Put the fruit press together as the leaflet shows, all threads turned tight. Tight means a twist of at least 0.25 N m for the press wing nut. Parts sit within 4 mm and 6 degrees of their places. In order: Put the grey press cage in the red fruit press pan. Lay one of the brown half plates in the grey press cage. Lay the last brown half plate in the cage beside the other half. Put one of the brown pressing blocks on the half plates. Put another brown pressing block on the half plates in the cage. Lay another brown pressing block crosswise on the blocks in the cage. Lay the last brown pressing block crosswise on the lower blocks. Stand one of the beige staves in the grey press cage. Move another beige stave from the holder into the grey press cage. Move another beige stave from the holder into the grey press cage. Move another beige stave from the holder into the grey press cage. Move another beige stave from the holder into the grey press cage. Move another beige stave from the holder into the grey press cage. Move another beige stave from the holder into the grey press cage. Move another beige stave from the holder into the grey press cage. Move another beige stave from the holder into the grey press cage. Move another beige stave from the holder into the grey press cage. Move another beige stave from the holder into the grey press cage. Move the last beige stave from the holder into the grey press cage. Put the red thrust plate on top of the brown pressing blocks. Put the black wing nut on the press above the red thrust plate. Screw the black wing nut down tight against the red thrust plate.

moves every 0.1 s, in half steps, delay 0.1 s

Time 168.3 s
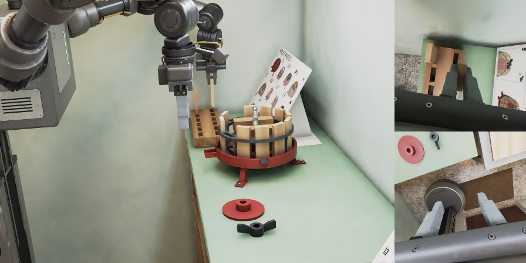C520 R487586511500600500500500400060e448504465 L508624738504589546600500492011e454537721

L524460372500536500500e522444458
L522460371500540500500e520448458
L522460371498544501500e522446450
L524460372498546501500e521444444
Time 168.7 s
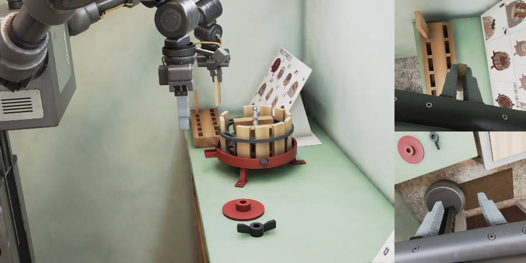C520 R487586511500600500500500400060e448504465 L513615712516589543594500465011e459526712

L524460374499546502500e519452443
L524462372500544500500e519462443
L524460372500544500500
L523460369498542499500
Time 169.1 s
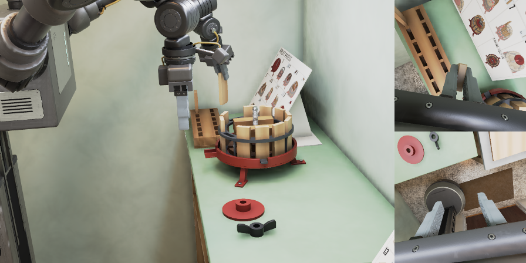C520 R487586511500600500500500400060e448505465 L518606686529589536578500438011e463518700

L522462371500538500500
L521464377500534500500
L521472383500528500500e517478428
L514498409498520501500e518494441
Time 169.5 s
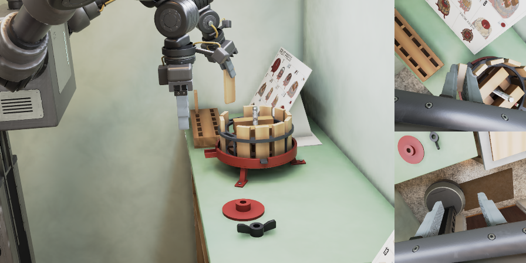C520 R487586511500600500500500400060e448505465 L523599661536589528561500421011e467513686

L510526439500512500500
L504548470500506500500
L503556490
L500538500
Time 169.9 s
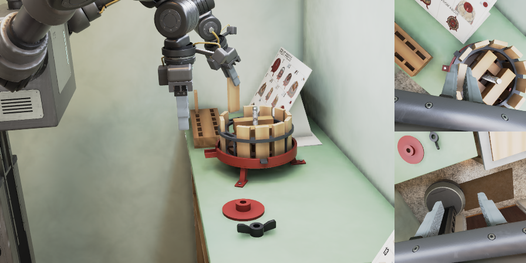C520 R487586511500600500500500400060e448504465 L524608652537589526556501417011e471517680

hold
L498502499
hold
hold
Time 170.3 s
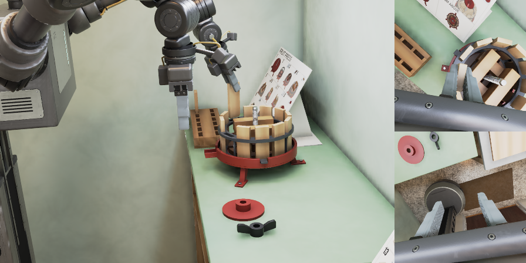C520 R487586511500600500500500400060e448504465 L524608652538589526556500417011e471518680

L500506500
L500510500
L500518500
L500526500
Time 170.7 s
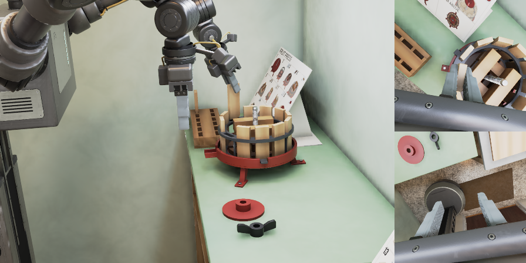C520 R487586511500600500500500400060e448504465 L524610652537589526556500417011e471520680

L498540499
L498556499
L500566500
L500568500
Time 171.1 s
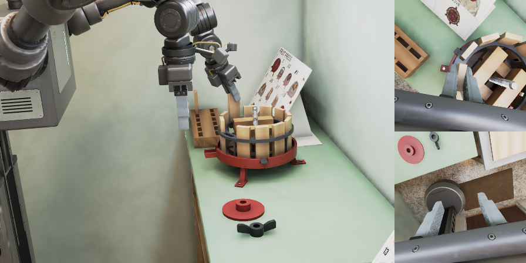C520 R487586511500600500500500400060e448504465 L524620652538589526556501417011e474527679

L498560499e509534496
L498548499
L498526499
L498510499
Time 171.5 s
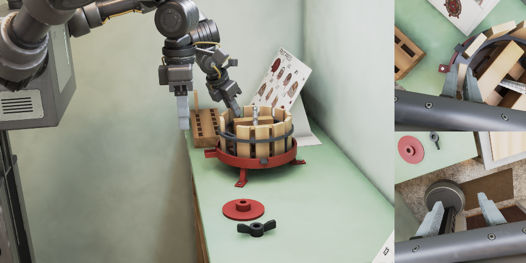C520 R487586511500600500500500400060e448505465 L524629652538589526556500417011e476533678

hold
hold
L500502500498500499510
L500502500498500499508
hold
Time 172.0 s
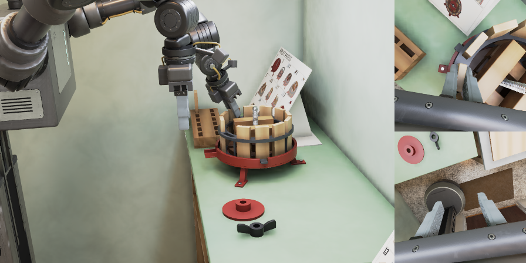C520 R487586511500600500500500400060e448505465 L524629652538589525556500417014e476533678

hold
L500502500
hold
L500488500
L500462500
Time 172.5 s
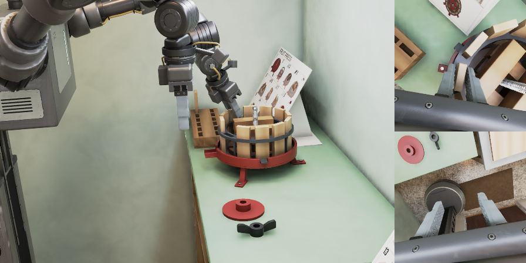C520 R487586511500600500500500400060e448505465 L524628652538589525556499417019e475532679

L497444510
L491446527500496500500
L481464557499488502500
L471488592499480502500
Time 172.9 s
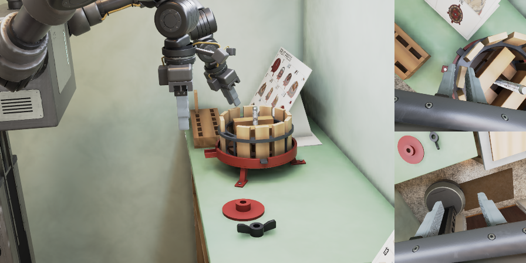C520 R487586511500600500500500400060e448505465 L522618657537589527559499419019e472525684

L465506615500474500513e472494573
L460514626502466501500
L457516629502460501500
L457518627500458500500
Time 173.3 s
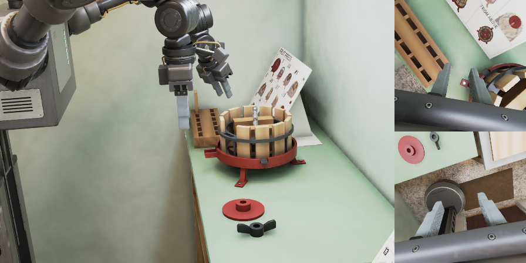C520 R487586511500600500500500400060e448504465 L514620682530589534576500435032e466525700

L457518627500456500500
L457518627500454500500e462512564
L455518629500454500500e462510558
L458516627500454500500
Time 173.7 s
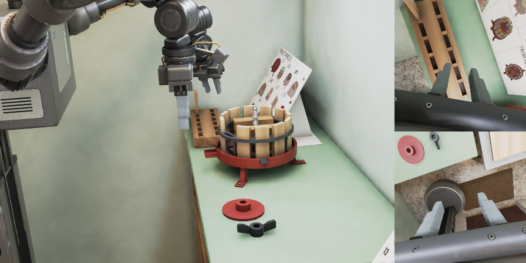C520 R487586511500600500500500400060e448504465 L506623708518589542592499461032e458528714

L456516627500456500500
L456516625502458501500
L457516623502464501500
L460516620500468500500
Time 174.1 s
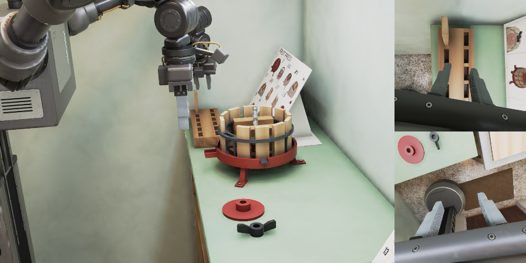C520 R487586511500600500500500400060e448504465 L497626734505589545599500490032e449533725

L463514606500474500500e463514536
L472510580500482500500e475508522
L485506550502490501500
L494502521
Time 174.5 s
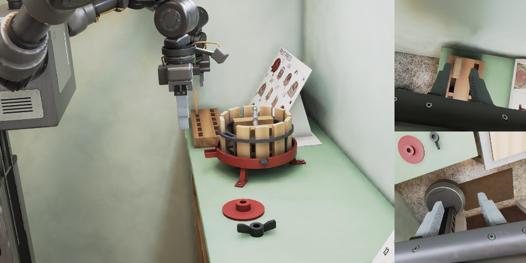C520 R487586512500600500500500400060e448505465 L491629751498589545600500504032e443535731

L499502504
hold
hold
L500528500e501526504
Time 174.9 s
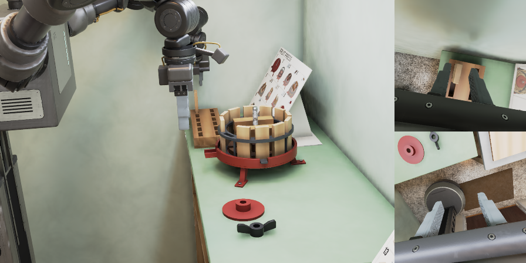C520 R487586511500600500500500400060e448505465 L491629752498589545600500505032e443535731

L500554500e503542505
L499564502e508548502
L502554501501500498468e504536501
L500532500e504526501
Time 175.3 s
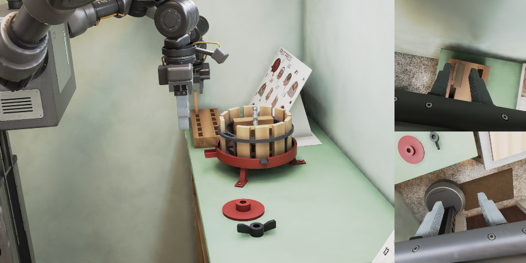C520 R487586511500600500500500400060e448504465 L491639752498589546600500505032e444544732

Le499510502
hold
hold
L500502500
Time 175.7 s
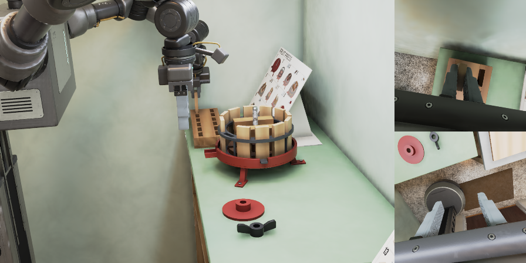C520 R487586511500600500500500400060e448504465 L491640752498589546600500505011e444545732

L500498500
L500472500
L502446494500502500500
L505432472499508502500
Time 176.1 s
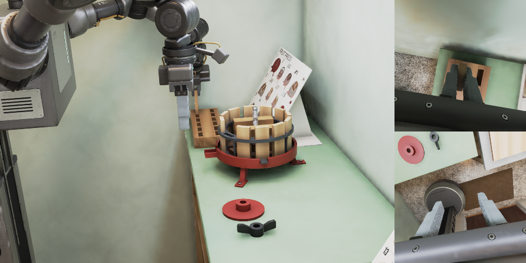C520 R487586512500600500500500400060e448504465 L491635752499589546600499504011e443542733

L511434445500518500500
L520444410500534500500e506456487
L527454385500548500500e514458479
L531458370499560502500e519460474
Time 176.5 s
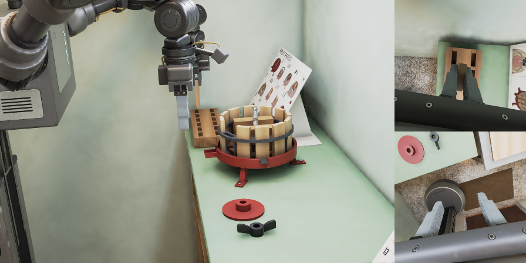C520 R487586511500600500500500400060e448505465 L495623736509589545598499482011e443533731

L532458366499568502500e517464476
L532458366499576502500e514464477
L532460366500582500500e513466476
L532458364500586500500
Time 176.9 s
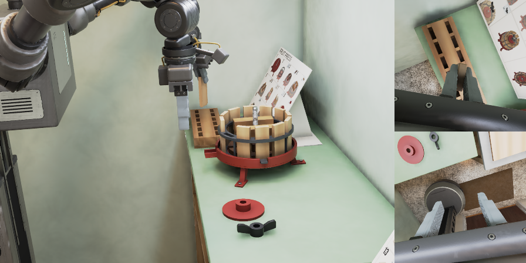C520 R487586511500600500500500400060e448504465 L501614709529589535577500436011e447526725

L530458359498588499500
L530458357498590501500
L528460358499592502500e512482480
L528458358500592500500e513478476
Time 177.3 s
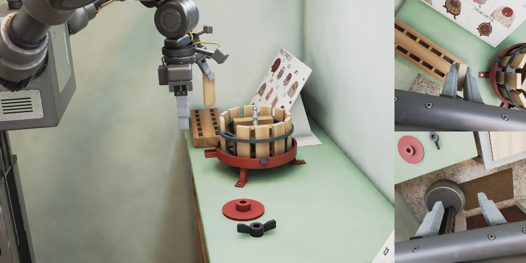C520 R487586511500600500500500400060e448505465 L507605681544589512525501403011e449521721

L524458355498592499500e516482473
L522462355498590499500e523490467
L523470353498588501500e534496457
L522484355498582501500e544502445
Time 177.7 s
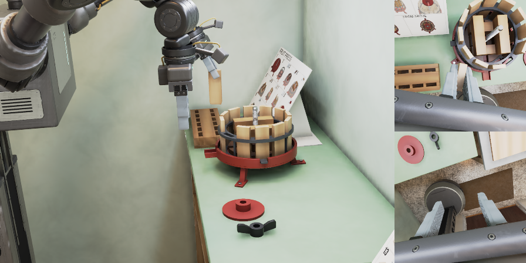C520 R487586511500600500500500400060e448505465 L511597652542589484463501407011e454518714

L523494353498578499500e552506431
L522502357498568499500e554508421
L519506366498558499500
L514520394498540499500
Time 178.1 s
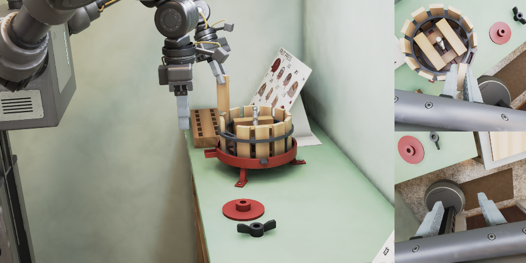C520 R487586511500600500500500400060e448504465 L516597623529589466424500435011e464519698

L509540428498524499500
L505556464498512499500
L503560490
L502540501
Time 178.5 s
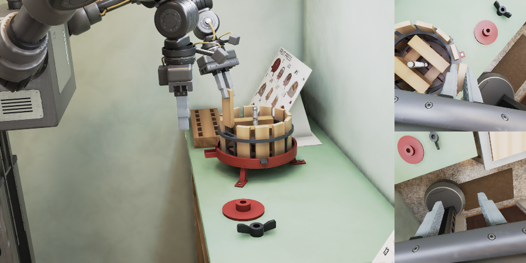C520 R487586511500600500500500400060e448504465 L517606613525589462417500444011e470526691

hold
hold
L498502499
L498502499
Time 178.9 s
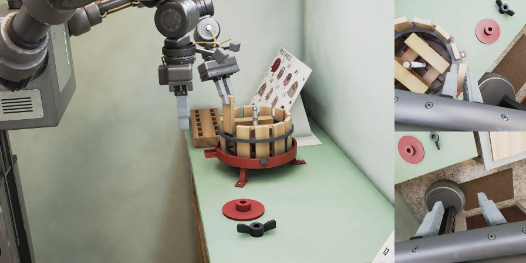C520 R487586511500600500500500400060e448504465 L517608613525589462417500444011e470528691

L499504502
L500506500
L498512499498500499500
L498520499
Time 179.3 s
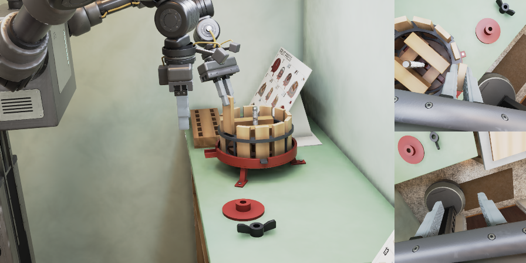C520 R487586511500600500500500400060e448504465 L517609613526589462417500444011e470528692

L498534499
L500550500
L500562500
L500568500500500500500e510540494
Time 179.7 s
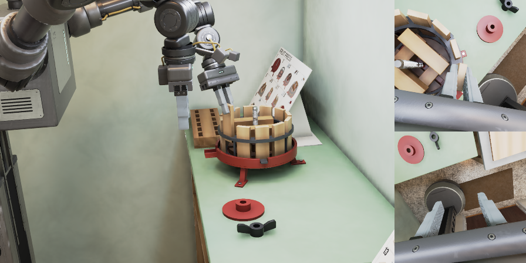C520 R487586511500600500500500400060e448504465 L517618614526589462417500444011e472535692

L500564500e507534496
L498554499
L498538499
hold
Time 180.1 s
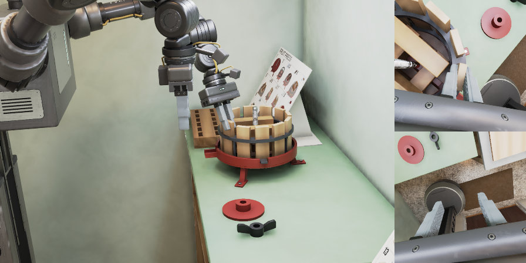C520 R487586511500600500500500400060e448505465 L517629613526589462417500444011e473541690

hold
hold
L500502500500500500510
L500502500500500500508
hold
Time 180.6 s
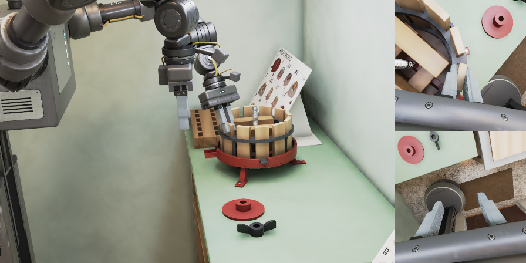C520 R487586511500600500500500400060e448505465 L517629614526589462417500444019e473542690

hold
L500498500
L500480500
L500456500
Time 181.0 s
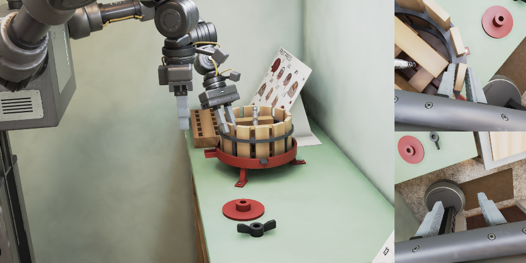C520 R487586511500600500500500400060e448505465 L517628614526589462417500444019e473541691

L500428500
L498416499500500500531
L498424499
L498446499
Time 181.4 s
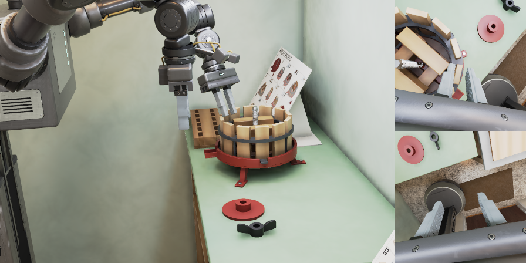C520 R487586511500600500500500400060e448505465 L517612613526588461417500444035e471531692

L500472500
hold
hold
hold
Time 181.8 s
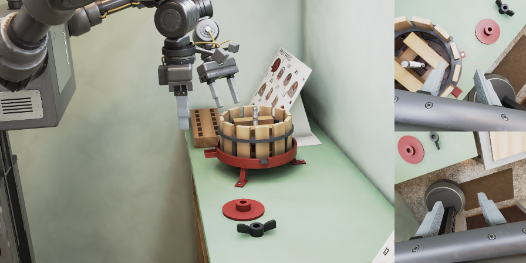C520 R487586511500600500500500400060e448505465 L517609613526589462417500444050e470528692

hold
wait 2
B504500503
B516500513
B532501526
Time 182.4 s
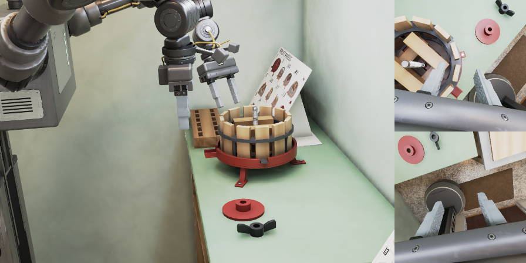C520 R488586512500600500501500400060e452505466 L517608614526589462418500443050e472528693

R511506505 L509508505 B545502537
B552502542
L508508507 B552502540
B545501535
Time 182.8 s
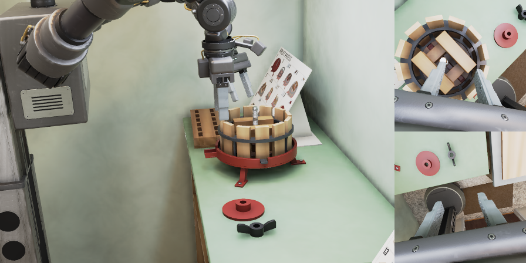C520 R516586528500600500511500401060e487505479 L534609633530589465424500435050e479528707

B530501525
B513500512
R485496493 L487494494
hold
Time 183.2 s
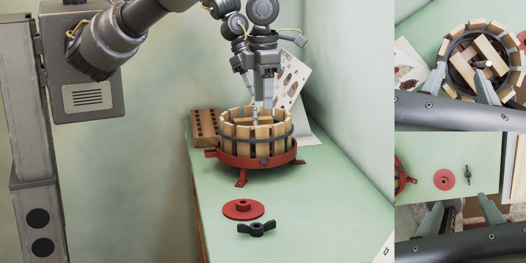C520 R532587539499600500518500402060e500504485 L543610645532589466428499430050e481528713

hold
hold
L513512506
hold
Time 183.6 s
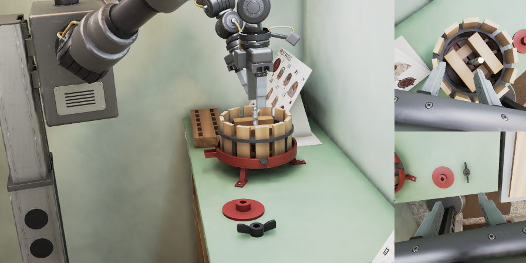C520 R529586538500600500517500402060e499505485 L540608643533589467428500430050e481528713

hold
hold
hold
hold
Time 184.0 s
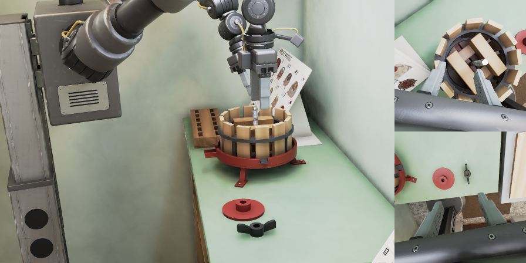C520 R529586537500600500517500402060e499504485 L540608643532589467428500430050e481528713

R501532512500496500504 L495502529501500503510 B500500500
R494562522500492500500 L483498556505500504500
R484594530500488500500 L466492588509500509500
R480614539500482500500e554548532 L455490609514500513500
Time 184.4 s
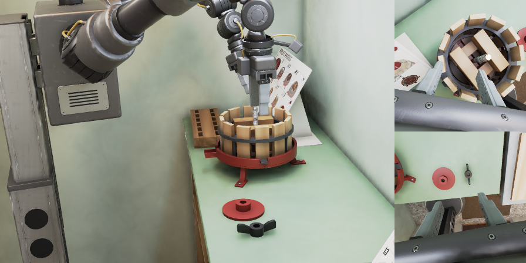C520 R529594540500600500521500402064e504509488 L538608650531590469428500430060e477527718

R478628543500476500500e563564540 L450490625517500517500
R480630543500474500500e565584541 L451490627517500519500
R480634542501474498500 L453490628519500520500
R480634542501472498500e557602544 L452490626521500521500
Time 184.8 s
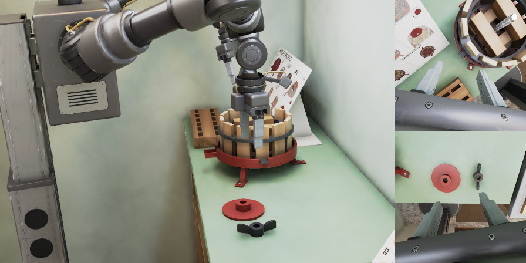C520 R525619549499600499536500407064e517525497 L529606675520596479428500430060e467521728

R479630541501474498500e550610550 L449488627521500521500
R481622540501478498500 L449488627521500521500
R485602533501484498500 L451488627520500518500e466472515
R489574524501490498500 L456488618516500514500e467476513
